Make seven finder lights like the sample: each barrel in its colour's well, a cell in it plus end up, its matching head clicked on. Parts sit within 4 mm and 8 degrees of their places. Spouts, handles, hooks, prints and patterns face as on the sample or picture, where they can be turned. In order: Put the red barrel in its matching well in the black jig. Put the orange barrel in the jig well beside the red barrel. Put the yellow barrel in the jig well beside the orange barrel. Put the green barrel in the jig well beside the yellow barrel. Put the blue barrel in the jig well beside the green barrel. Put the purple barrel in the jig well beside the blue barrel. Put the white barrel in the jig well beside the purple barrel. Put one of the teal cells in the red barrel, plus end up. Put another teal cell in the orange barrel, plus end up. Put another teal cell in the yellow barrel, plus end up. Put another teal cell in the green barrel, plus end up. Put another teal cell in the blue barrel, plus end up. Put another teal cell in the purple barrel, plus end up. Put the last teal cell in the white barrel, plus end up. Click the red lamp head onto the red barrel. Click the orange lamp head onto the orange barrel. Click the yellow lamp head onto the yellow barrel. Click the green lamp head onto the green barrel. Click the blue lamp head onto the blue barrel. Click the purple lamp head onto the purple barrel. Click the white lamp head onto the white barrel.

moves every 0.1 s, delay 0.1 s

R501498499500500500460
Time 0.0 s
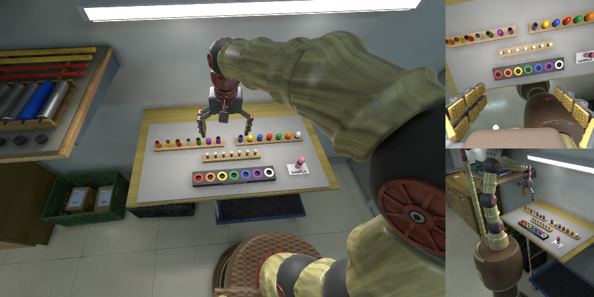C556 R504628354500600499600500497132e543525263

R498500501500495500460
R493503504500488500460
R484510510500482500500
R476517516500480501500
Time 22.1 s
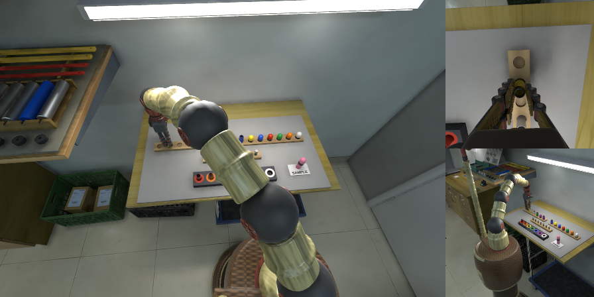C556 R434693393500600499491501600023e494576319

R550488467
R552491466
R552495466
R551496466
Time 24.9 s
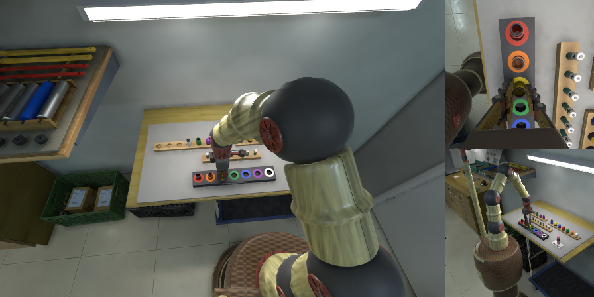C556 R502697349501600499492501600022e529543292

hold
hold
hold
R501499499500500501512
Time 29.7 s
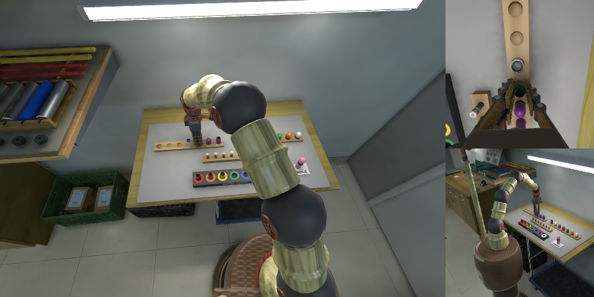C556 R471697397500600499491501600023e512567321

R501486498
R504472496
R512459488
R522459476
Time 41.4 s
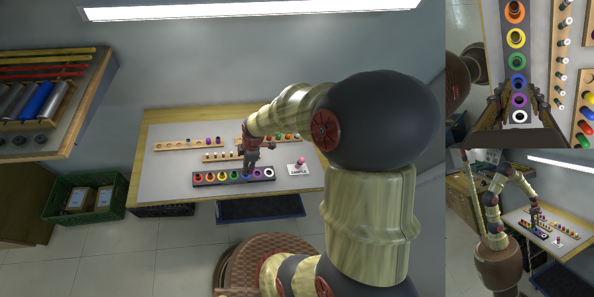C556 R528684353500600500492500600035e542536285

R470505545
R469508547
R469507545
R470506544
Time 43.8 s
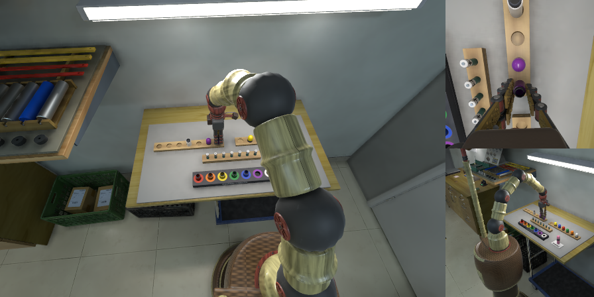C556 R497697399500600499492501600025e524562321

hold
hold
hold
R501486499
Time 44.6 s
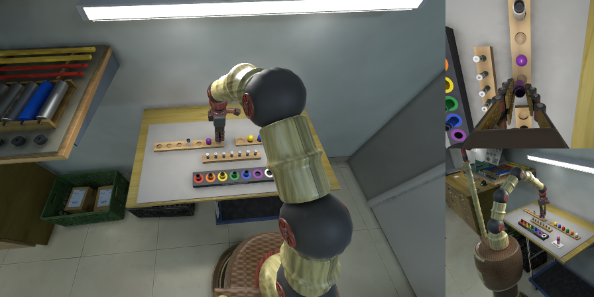C556 R500687396500600500491500600023e527557316

R541484460
R543496457
R543500457
R543501457
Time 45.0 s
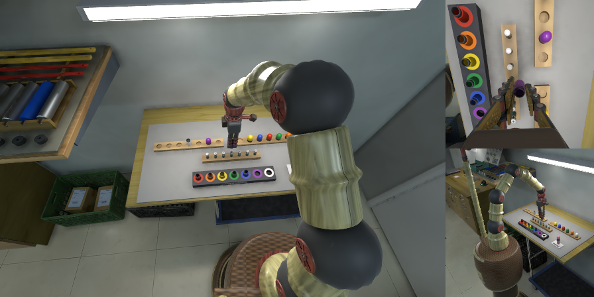C556 R515682381500600500492500600023e535545304

R543501456
R543502456
R543504457
R538509462
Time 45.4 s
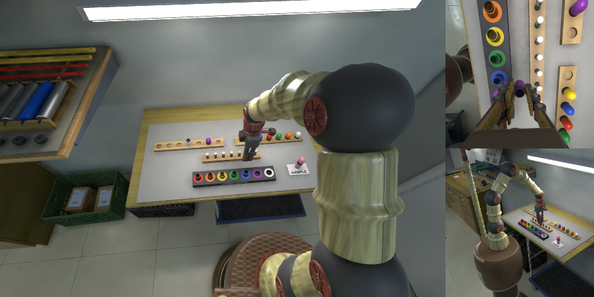C556 R532683364500600500492500600023e543539293

R532513468
R521515480
R511514490
R504509496
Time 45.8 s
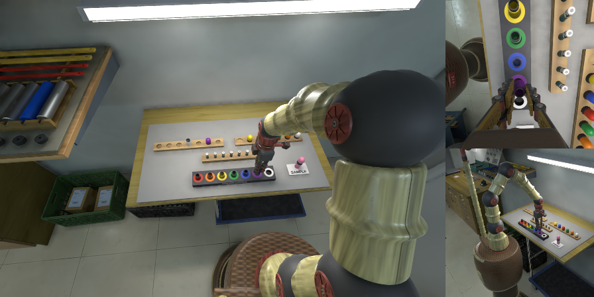C556 R542689354500600499492501600023e547538288

hold
hold
hold
hold
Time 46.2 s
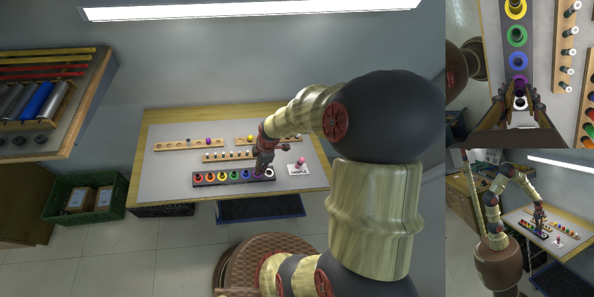C556 R543690353500600499492501600023e547538288

R501501499
R501503499
R501507498
R501510498
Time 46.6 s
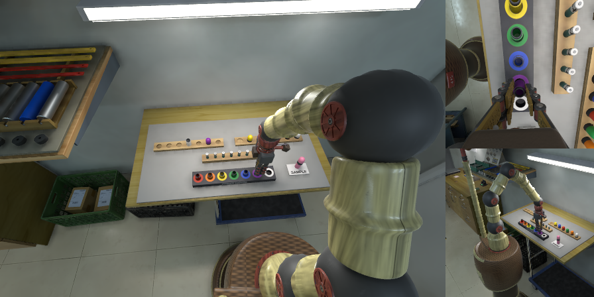C556 R543691353500600499492501600023e547539289

R501513498
R501512499
R501507499
hold
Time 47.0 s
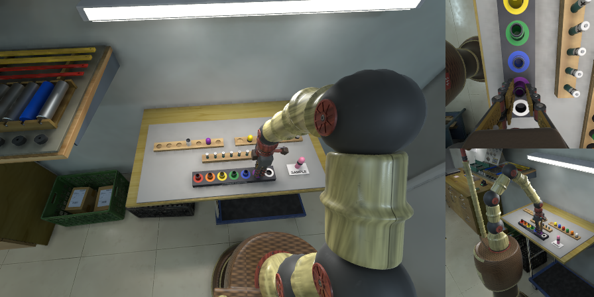C556 R543697352500600499492501600023e547541293

hold
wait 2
R501499499500500500512
hold
hold
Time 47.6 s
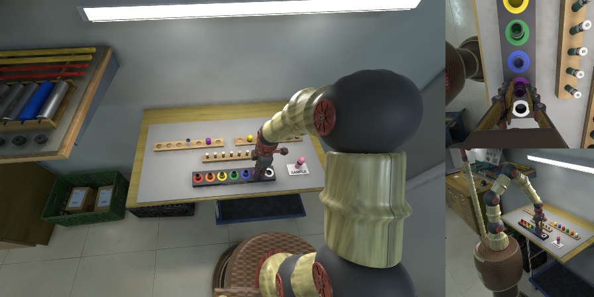C556 R543697352500600499492501600023e547541293

R501498499
hold
hold
hold
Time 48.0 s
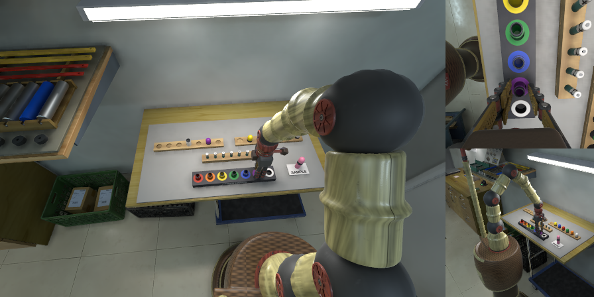C556 R543697352500600499492501600035e547541293

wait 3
R501487499
R500475500500500500503
R493461503
R484459506
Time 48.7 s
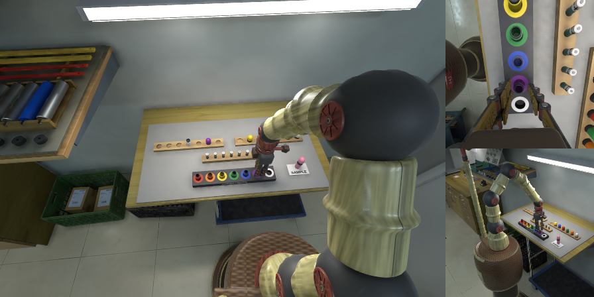C556 R543691353500600499492501600035e547539290

R470472515
R457491522
R450503527
R449504527
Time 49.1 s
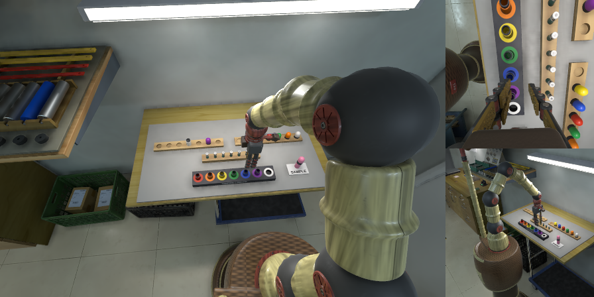C556 R532682359501600499492501600038e543537288

R450503525
R451502523
R451502524
R450503525
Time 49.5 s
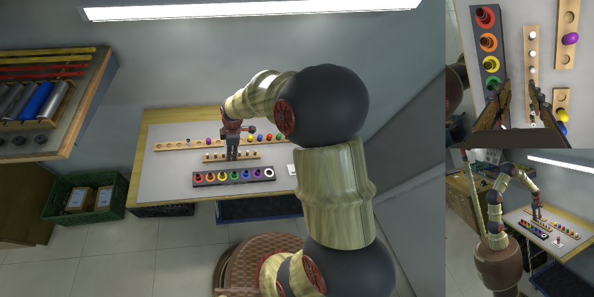C556 R509684370502600499492501600038e534542297

R450503525
R450503525
R450503525
R451503524
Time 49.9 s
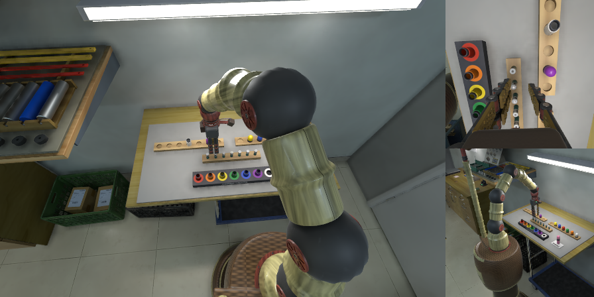C556 R489686380502600499492502600038e524549305

R451502525
R452502524
R456502522
R463502518
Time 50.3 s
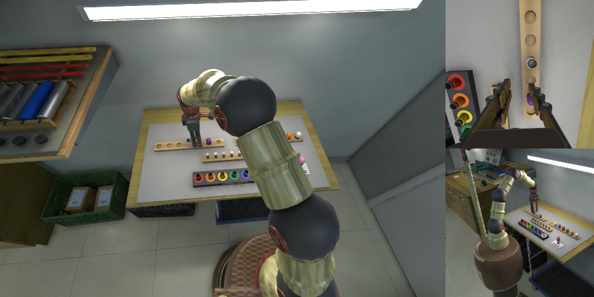C556 R469687390502600498492502600038e514559313

R474501513
R484500507
R493498503
hold
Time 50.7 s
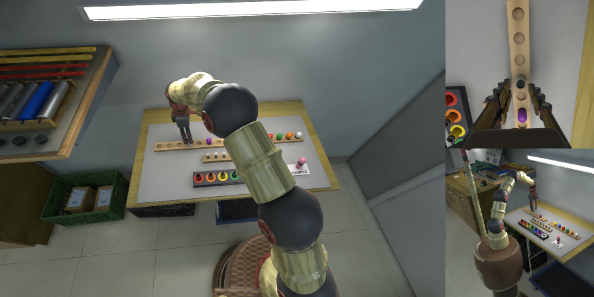C556 R460688395501600499492501600038e507565318

hold
hold
hold
R501507499
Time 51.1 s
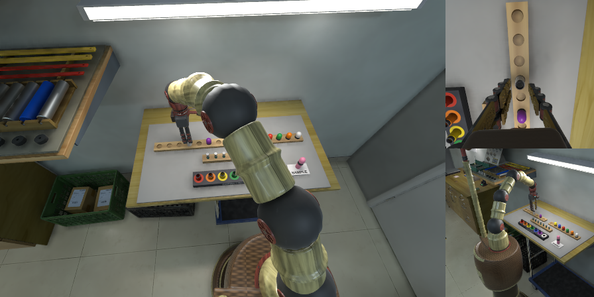C556 R459688396501600499492501600038e507566318

R501516499
R501520499
R501516500500500501462
R501510499
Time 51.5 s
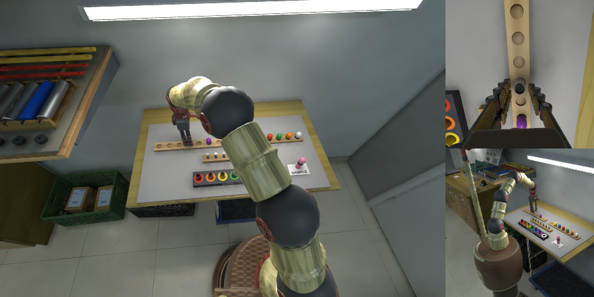C556 R459695396501600499492501600038e506569320

R502504498
hold
R501498499
hold
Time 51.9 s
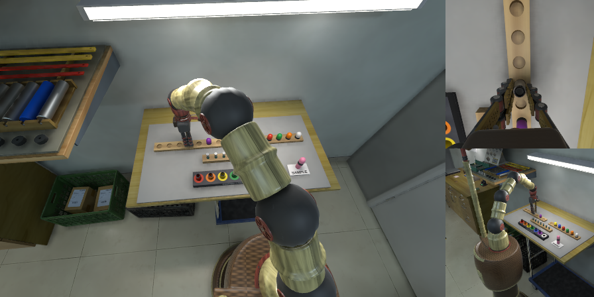C556 R459697396500600499492501600024e506570320

hold
hold
hold
hold
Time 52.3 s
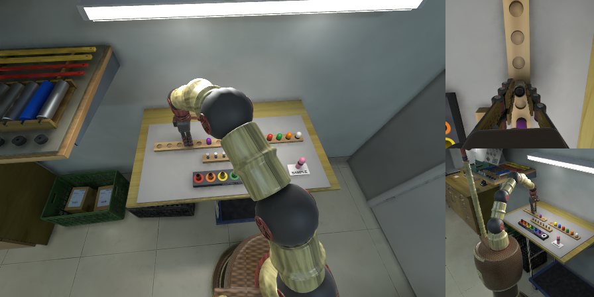C556 R459697396500600499492501600023e506570321

R502487498
R505474497
R515461493
R528460487
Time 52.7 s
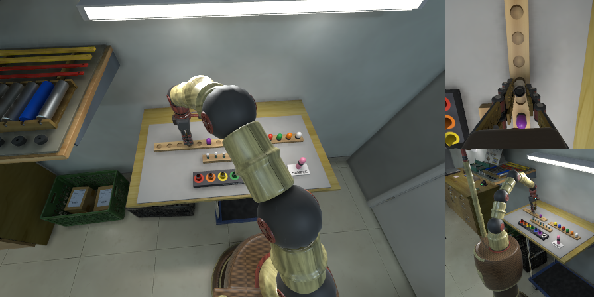C556 R460691395500600499492501600023e507567319

R541471482
R549485478
R554497476
R553497477
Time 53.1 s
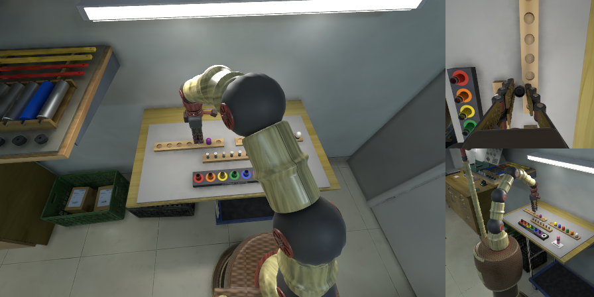C556 R476682389499600499492500600023e516555312

R554498476
R554497477
R554498476500500499500
R554498476
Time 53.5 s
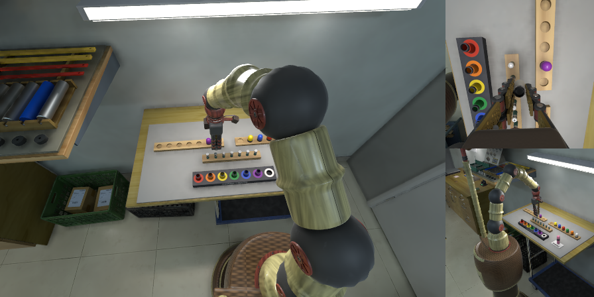C556 R497682379499600499492501600023e527547304

R554498476
R554498477
R554498476
R554498477
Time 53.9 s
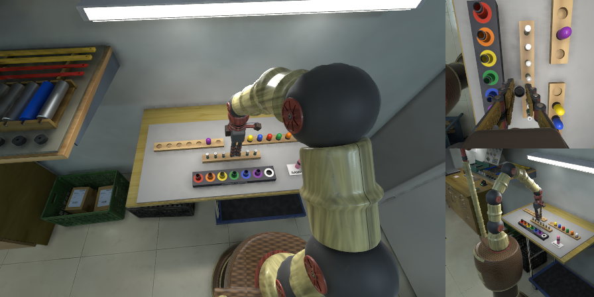C556 R519682370499600500492500600023e537542296

R554497476
R554498476
R554499477
R553502478
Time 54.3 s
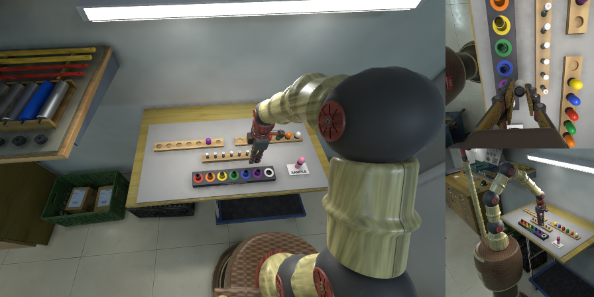C556 R540681361499600500492500600023e546538289

R545509481500500498500
R535518484
R520520491
R509517496
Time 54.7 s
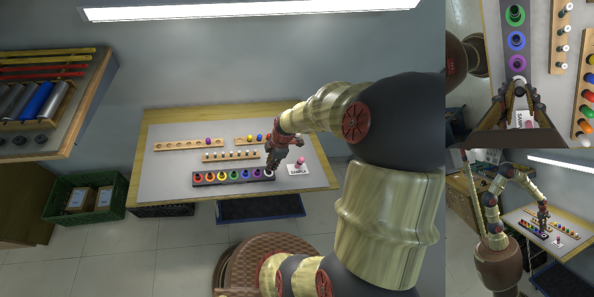C556 R555685355500600500492500600023e552537286

R502509499
hold
hold
hold
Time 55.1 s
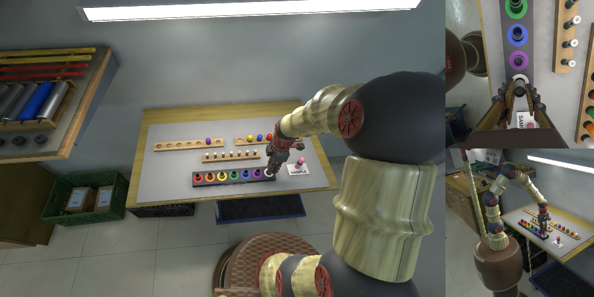C556 R557690353501600499492501600023e553539288

hold
R501501500
R501503500
R501508499
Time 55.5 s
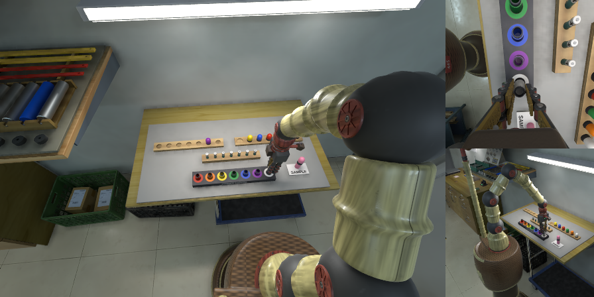C556 R557691354501600499492501600023e553539289

R501511499
R500513499
R500511499
R501507498
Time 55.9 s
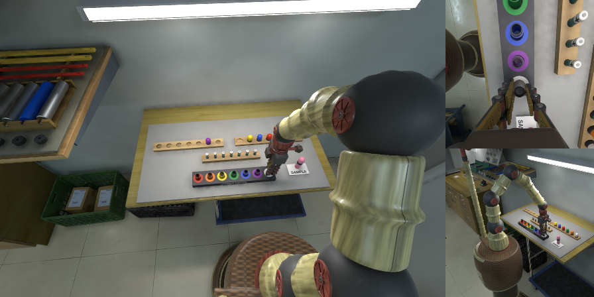C556 R557696354501600499492501600023e553541292

hold
R501498499
hold
hold
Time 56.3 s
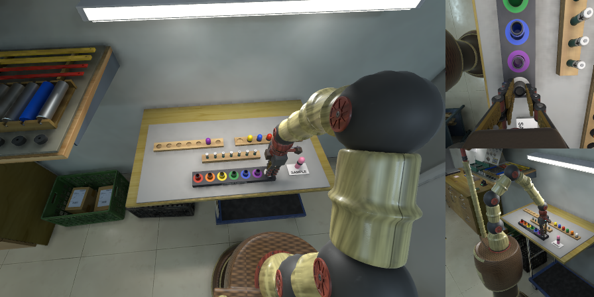C556 R557697354501600499492501600023e553542293

R501499499500500500512
hold
hold
hold
hold
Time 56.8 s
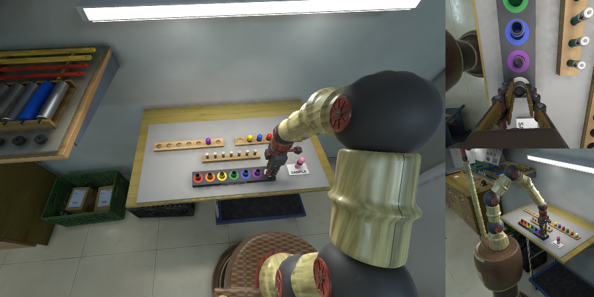C556 R557697354501600499492501600024e553542293

hold
hold
hold
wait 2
R500486499
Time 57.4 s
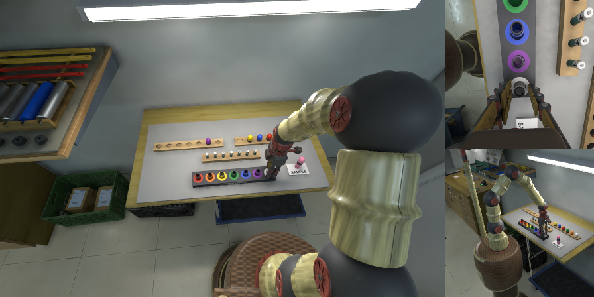C556 R557697354501600499492501600035e553542293

R498473500500500500491
R489461503
R477460505
R462471511
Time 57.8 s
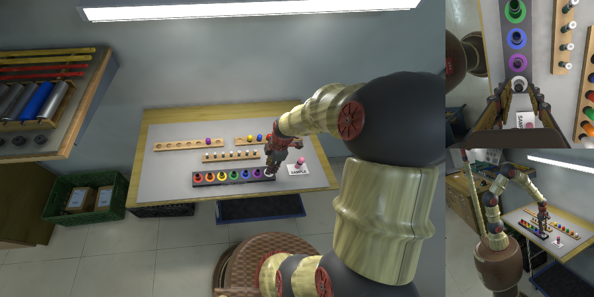C556 R554687355501600500492500600034e552538288

R450488514
R444502515499500501500
R443505516
R444506515
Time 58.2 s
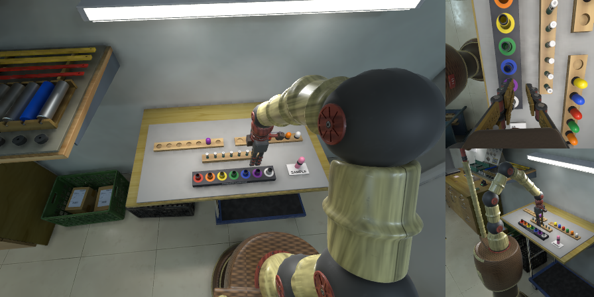C556 R534682360502600499492501600026e545537287

R445505514
R445504514
R444504515
R444505516
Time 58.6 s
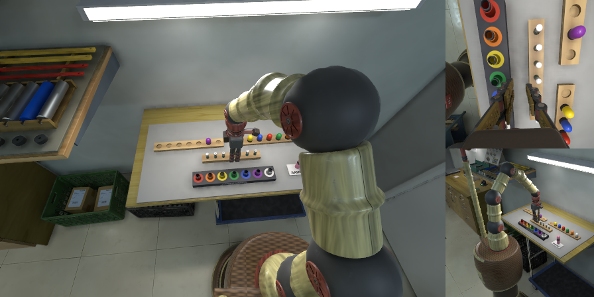C556 R512684367502600499492501600026e536541294

R445506515
R450505513
R457503511
R469502508
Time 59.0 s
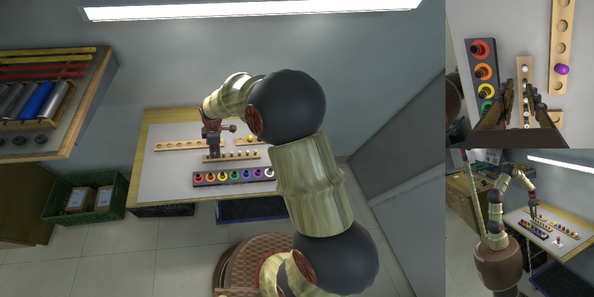C556 R491687373502600499492501600026e526547301

R481501505
R492500502
R498498500
hold
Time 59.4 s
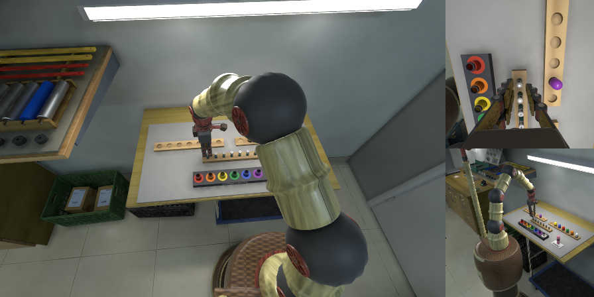C556 R484688375501600499492501600026e521550304

hold
hold
R501507499
R501513499500500501474
R501513499
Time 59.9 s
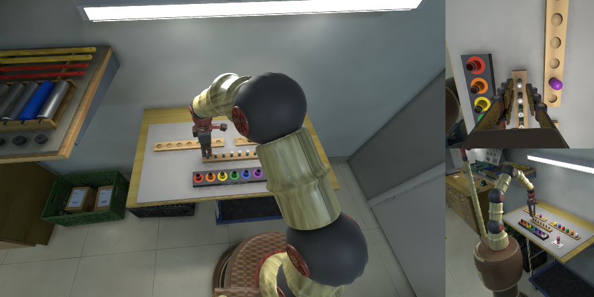C556 R484688375501600499492501600026e521550304

R501506499
hold
hold
hold
